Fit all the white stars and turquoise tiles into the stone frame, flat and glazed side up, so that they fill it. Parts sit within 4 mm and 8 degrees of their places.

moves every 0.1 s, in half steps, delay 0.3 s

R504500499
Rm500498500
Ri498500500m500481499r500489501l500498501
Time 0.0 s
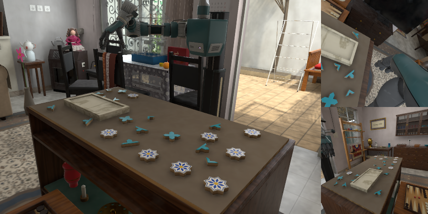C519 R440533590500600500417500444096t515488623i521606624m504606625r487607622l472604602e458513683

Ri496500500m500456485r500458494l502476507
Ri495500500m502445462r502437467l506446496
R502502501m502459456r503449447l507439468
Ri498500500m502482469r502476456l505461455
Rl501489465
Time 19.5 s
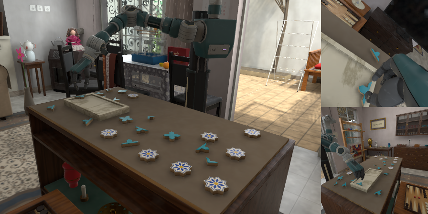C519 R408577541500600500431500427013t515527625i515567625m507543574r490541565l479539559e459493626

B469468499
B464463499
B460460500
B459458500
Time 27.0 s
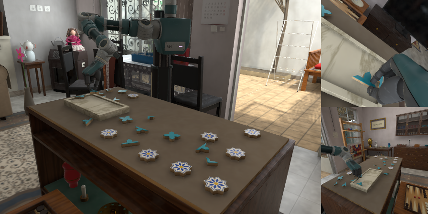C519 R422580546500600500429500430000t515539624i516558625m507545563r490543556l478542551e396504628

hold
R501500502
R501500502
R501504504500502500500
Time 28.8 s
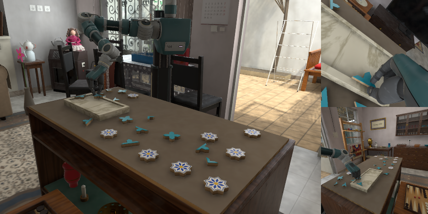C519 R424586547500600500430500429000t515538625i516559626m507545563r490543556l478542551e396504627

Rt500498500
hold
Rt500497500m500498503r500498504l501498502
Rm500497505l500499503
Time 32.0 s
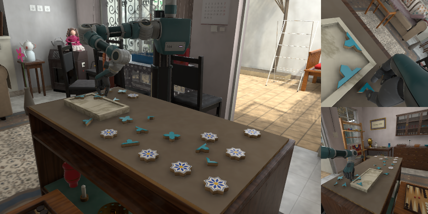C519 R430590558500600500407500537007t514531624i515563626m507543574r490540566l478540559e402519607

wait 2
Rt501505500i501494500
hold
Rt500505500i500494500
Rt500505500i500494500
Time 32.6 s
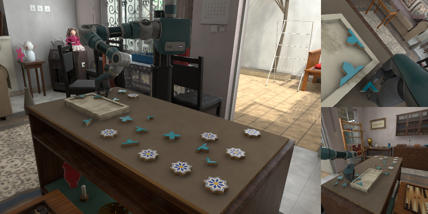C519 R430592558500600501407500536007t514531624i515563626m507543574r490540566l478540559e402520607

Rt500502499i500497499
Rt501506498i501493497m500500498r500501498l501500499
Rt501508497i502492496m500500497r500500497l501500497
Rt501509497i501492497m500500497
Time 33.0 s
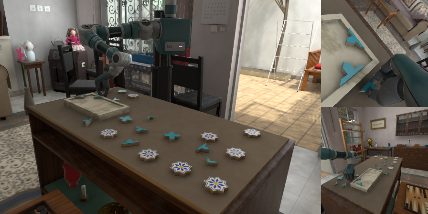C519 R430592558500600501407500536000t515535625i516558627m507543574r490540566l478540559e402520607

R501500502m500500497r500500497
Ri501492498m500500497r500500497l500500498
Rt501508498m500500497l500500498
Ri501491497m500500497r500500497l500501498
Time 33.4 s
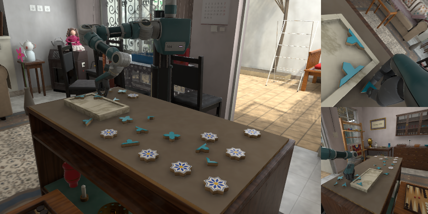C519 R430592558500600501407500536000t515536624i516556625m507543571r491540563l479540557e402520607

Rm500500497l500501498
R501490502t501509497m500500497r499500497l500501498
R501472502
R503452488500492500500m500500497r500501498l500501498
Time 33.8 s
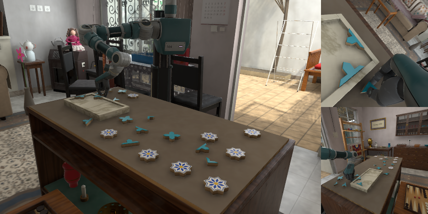C519 R430592558500600501407500536000t515536624i516556626m507544568r491540561l479540555e402520607

R506440464500478500500
R514448433500458500500e508496481
R517472407500442500500m500501499r500501499
R520490391499432502500
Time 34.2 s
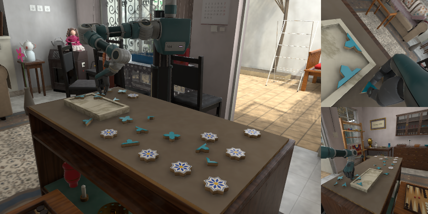C519 R430586557500600501406500534000t514536624i516556625m507544565r490540558l478541552e402518608

R521498387498428501500
R521500387498428499500t502508498r499501499
R521500387498428499500
R519500387498428501500
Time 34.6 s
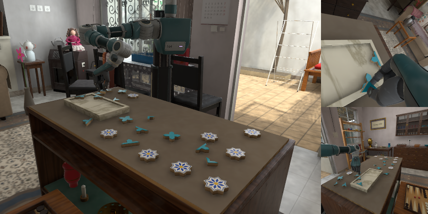C519 R433579536500600501401500490000t514537624i516556625m507545563r490542556l478542551e406521600

R519500387498428501500
R519504395496432499500
R516508409496440499500
R512512431496454499500e516502480
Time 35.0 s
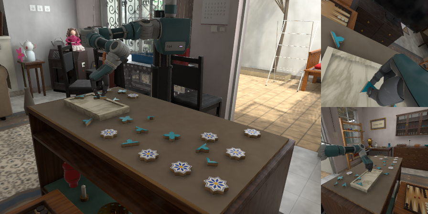C519 R437579511499600502419501441000t515536624i516556625m507545563r490542556l478542551e411523593

R509518455498470499500
R507516477498484499500
hold
R501504502
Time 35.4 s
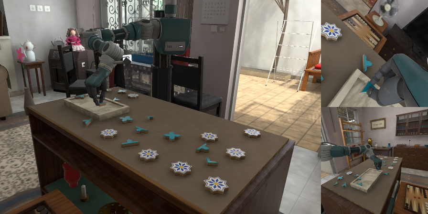C519 R440580495500600501445501416000t515536624i516556625m507545563r490542556l478542551e414524589

hold
hold
hold
R502504501
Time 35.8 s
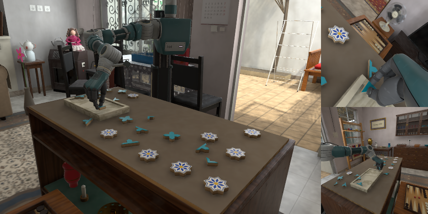C519 R440582491500600501451500413000t515536624i516556625m507545563r490542556l478542551e415525588

R504508501
R504512501
R503514503
R501512502
R501508504
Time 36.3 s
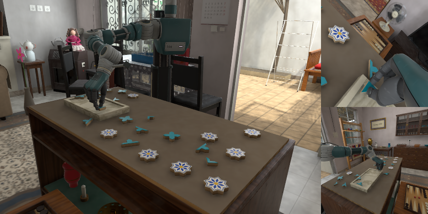C519 R440583491500600500451500413000t515536624i516556625m507545563r490542556l478542551e415525588

hold
R501500502
hold
hold
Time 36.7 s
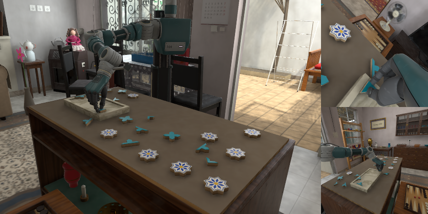C519 R441586491500600500451500413000t515536624i516556625m507545563r490542556l478542551e416526588

R501500502500498500500t501507498i501494498r500501500
R501502502t500502499i500498499
Rt500499500i500501500r500499500
Rt500498500i500501500r500499500
Ri500502500
Rt500498500i499503500
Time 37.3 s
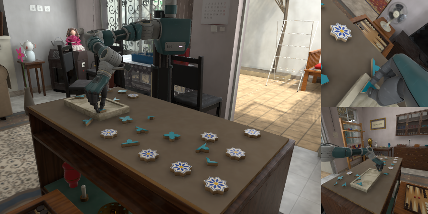C519 R441586491500600500452500412000t515536624i516557625m507545563r490543556l478542551e416526588

Rt500497500i499504500
Ri499505500
R501498502
R499484502507500496500t500494500i499510500m500499505r500500503l501498502
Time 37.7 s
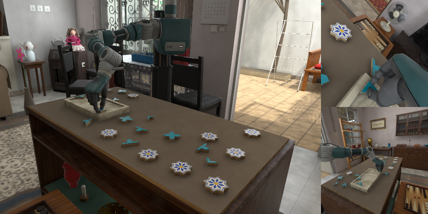C519 R441586491500600500452500412003t514533624i516558625m507545563r490542556l478542551e416526588

R501470504515500492500t501493500m500499504r500499504l501498503
R510474522520500489500i500506500m499499508r500499507l500498506
R517488541520500487500i500501500l500499505
R513506539522500488500t500499500m500501504r500500504
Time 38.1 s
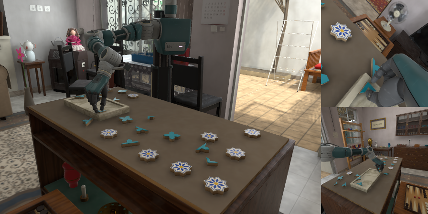C519 R441584491502600504452504412012t514529624i515566625m507544565r490541558l479541552e416525587

R509516526520500489500m500500502r500500502
R507514511512500493500m500500502r500500502l501500502
Rm500500502
R501500502m500500502l500500501
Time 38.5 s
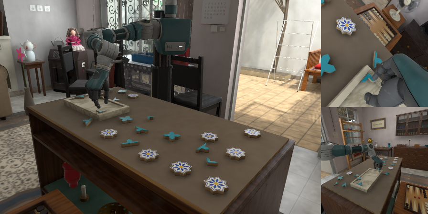C519 R443582498511598519453522414018t515524624i515570625m506544571r490541564l478539558e416524587

hold
hold
hold
hold
R499502502
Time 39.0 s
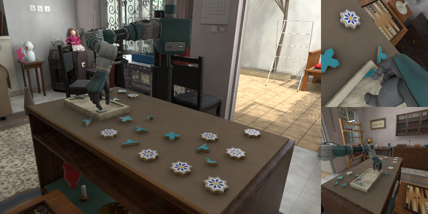C519 R444584499513597523454526415017t515524624i515570625m506543574r490541566l478539559e416525587

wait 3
R501504502
R503508503
R501510502
R501508502
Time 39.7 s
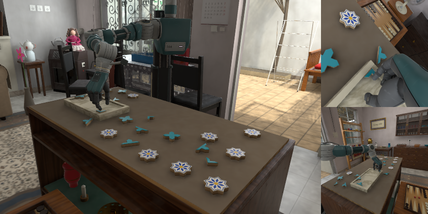C519 R444584499513597523454526415017t515524624i515570625m506543574r490541566l478539559e416525587

R502504501
R504502499
R505500497
R505500497i500502501
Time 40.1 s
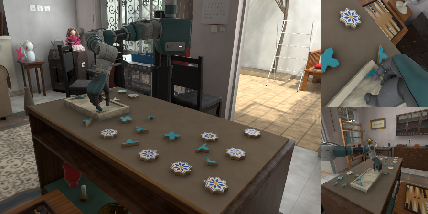C519 R444585499512597523454526415017t515524624i515568625m506543574r490541566l478539559e417525586

hold
Ri500503501
R501494502
R501484502i500504500
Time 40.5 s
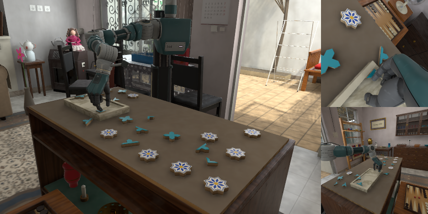C519 R444585498512597523453526415016t515524624i515567625m506543574r490541566l478539559e417526586

R501476502
R501476502i500501500
R501484502i500499500
hold
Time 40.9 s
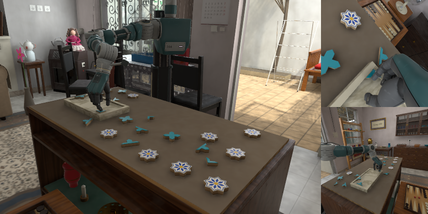C519 R444584498512597523453526415018t515524624i515570626m506543574r490541566l478539559e417525586

Ri500498500
R501500502
R501498502t500497500i500502500
R501486502495500503500
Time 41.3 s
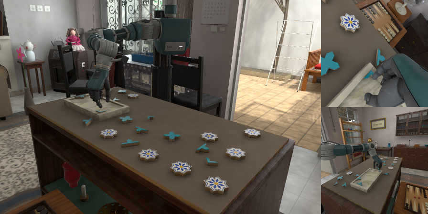C519 R444581498512597523454526415018t515524624i515570626m506543574r490541566l478539559e417524586

R497474497490498505500
R480480475488488507500
R463494449488480507500
R451506431486472506500
R447514426486470506500
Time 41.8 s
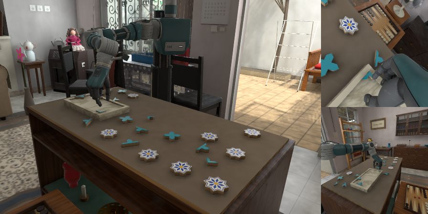C519 R444577496510598518454521413021t515521624i516572626m506543574r490541566l478539559e416523586

R455530441486476504500
R470542460484482504500
R484542483484490504500
R495532496484496504500
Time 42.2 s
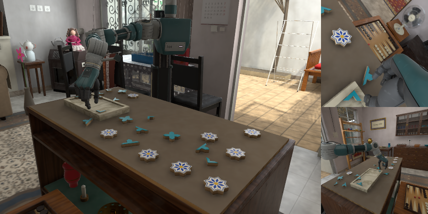C519 R434578483503599512469512406022t515521624i516572626m506543574r490541566l478539559e420525583

R499518504
R503508503496500501500
R503502503
hold
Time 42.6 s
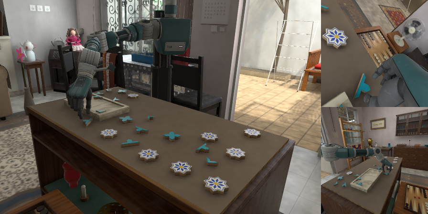C519 R429587477500600501478501403022t515521624i516572626m506543574r490541566l478539559e420528583

R501502502t500504500i499496500
R503510503t500506500i499494500
R506520502500498500500i500494500
R506524502t500505500i500493500
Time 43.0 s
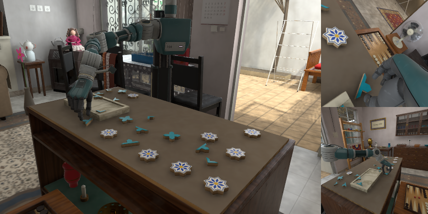C519 R430587477500600500478500403022t515521624i516572626m506543574r490541566l478539559e420528583

R503522503t500504500i501493500
R501512504t500504500i501493500
Rt500504500i501493500
R501500502t500505500i500497500
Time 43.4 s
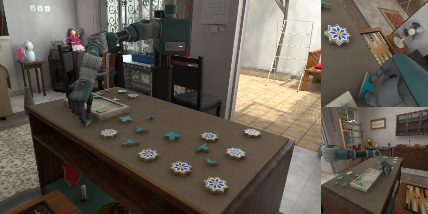C519 R430591477500600500478500402012t515527624i515566626m506543574r490541566l478539559e421530583

Rt500504499i500495498
Rt500508497i501491496m500500497r500500498l501501498
Rt501509497i502490496r500500497
Rt501510497i502490497m500500497l501501497
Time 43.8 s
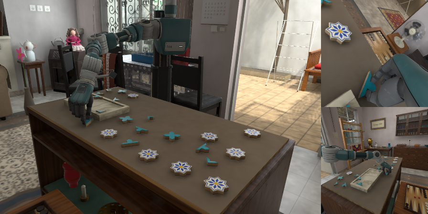C519 R430592477500600500478500402007t515530625i516560627m506543574r490541566l478539559e421530583

Rm500500497r500500497
Rm500500497r500500497l500500498
Rm500500497l500500498
Rm500500497r500500497l500500498
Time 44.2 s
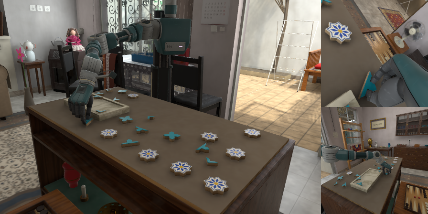C519 R430593477500600500478500402006t515530624i516559625m506543571r490541563l479540557e422530583

hold
R501498502m500500497r500501497l500501498
hold
Rm500500497r500501498l500501498
hold
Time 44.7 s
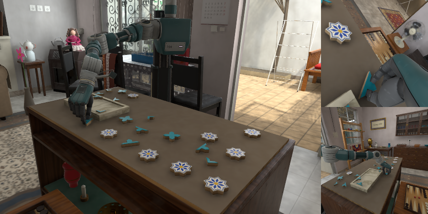C519 R430593477500600500478500402006t515531624i516559626m506544567r490541559l479540554e422530583

hold
R503480505m500501499r499501499l500501499
R504460507500502500500
R516442523500512500500
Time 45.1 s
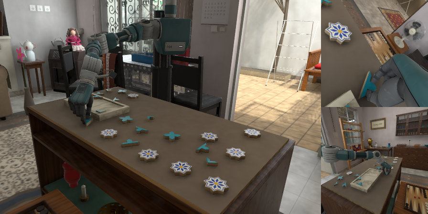C519 R430592477500600500478500402006t515531624i516559626m507544564r490542557l478541552e422530583

R533438543500524500500
R554454572500542500500
R568480593500556500500
R569498591500558500500
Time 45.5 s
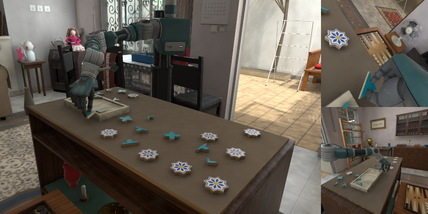C519 R433582481500600500470500405006t515531624i516559626m507545563r489542556l478542551e417526586

R558508578502548501500
R540518554502534501500
R524522532502520501500
R512516516
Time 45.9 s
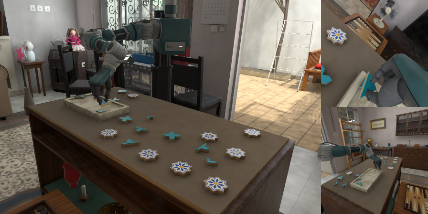C519 R447579499500600499437499423006t515531624i516559626m507545563r489542556l478542551e415525588

hold
hold
Rt502509498r500501500
R501502502500502500500
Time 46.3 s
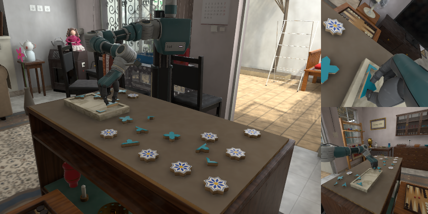C519 R450582503500600500430500428006t515531624i516559626m507545563r489542556l478542551e416527588

R501506504
R501512504500502500500
R501516504
R501520502
R501516502
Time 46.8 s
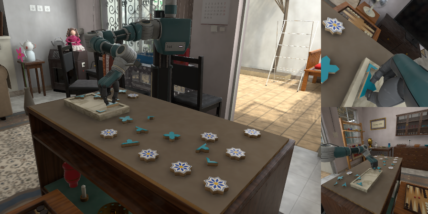C519 R450583503500600500429500429006t516530624i516559626m507545563r490543556l478542551e416527587

R502510501
hold
R501502502
hold
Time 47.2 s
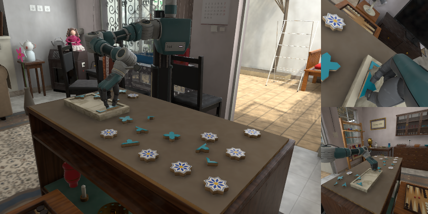C519 R450586503500600500429500430006t516530624i516559626m507545563r490543556l478542551e416528587

hold
R501502502t501507498i500493498
Rt500502499i500498499
R501502502500498500500t500499500i500501500
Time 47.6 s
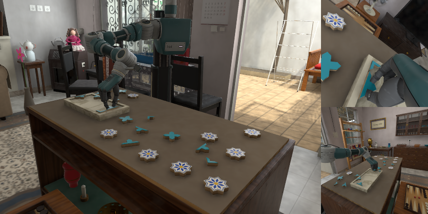C519 R450587503500600500429500429006t516530624i516559626m507545563r490543556l478542551e416528587

Rt500499500
Rt500498500i500502500
Rt500498500i500502500
Rt501496500i500504500
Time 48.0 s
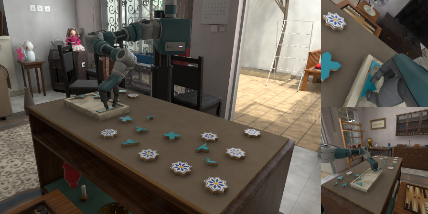C519 R450587503500600500430500429008t515529624i516560626m507545563r490543556l478542551e416528587

R501496502t500498500i499505500m500499503r500499502l500499502
R504480501t500497500i499506500m500500504r500497504
R511464499500494500500t499499500m500497506r501497505l501498505
R533464493500476500500m500499507r500499506l501497504
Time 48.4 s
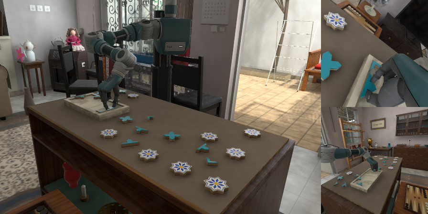C519 R450587503500600500430500429013t516526624i516563626m507545563r490543556l478542551e416528587

R560474488500456500500m500500504l501498505
R582488485500440500500t500501500m500501504r500501503l500499504
R589496480500434500500r500500502l500500502
R592500479498432499500r500500502l500500501
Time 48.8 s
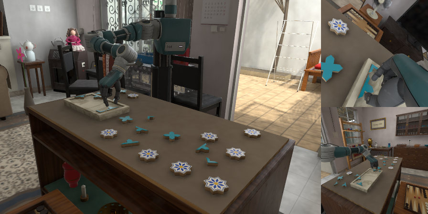C519 R452581502500600500435500424016t515525624i515568626m507542569r490540562l478540555e416527587

R592500479498430499500m499501502e521496479
R593502482498430499500
R589504480498434499500
R580516484500442500500
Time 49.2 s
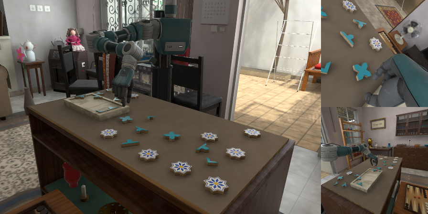C519 R470580498500600501476500403016t515525624i515569626m507543573r490540565l478539559e419527584

R564524488500452500500
R540532493499468498500
R520532497499484498500
R506520502
